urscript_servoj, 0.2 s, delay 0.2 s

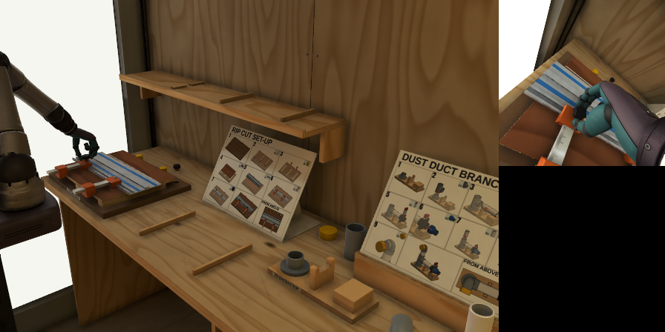R joints -77 38 -31 99 -23 26 73, 437 386 102, -1 1 -100, 100 2 -1, 25, tips 15 25 124, 23 66 126, 6 65 125, -10 41 61, -21 40 56. Torso joints 646. Base. Camera -327 -1466 811, 62 69 -37, 75 -67 -1
servoj([-1.3485, 0.6651, -0.5440, 1.7273, -0.4018, 0.4590, 1.2821])
rq_move(188)
set_thumb([0.015, 0.025, 0.124])
set_index([0.023, 0.066, 0.126])
set_middle([0.006, 0.065, 0.125])
set_ring([-0.010, 0.041, 0.061])
set_little([-0.021, 0.040, 0.056])
set_torso([0.646])
set_base([0.000, 0.000, 0.0000])

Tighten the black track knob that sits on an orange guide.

servoj([-1.4203, 0.8808, -0.6595, 1.4093, -0.1736, 1.0490, 1.7671])
rq_move(228)
set_thumb([0.016, 0.030, 0.124])
set_index([0.023, 0.064, 0.125])
set_middle([0.006, 0.064, 0.124])
set_little([-0.021, 0.039, 0.056])
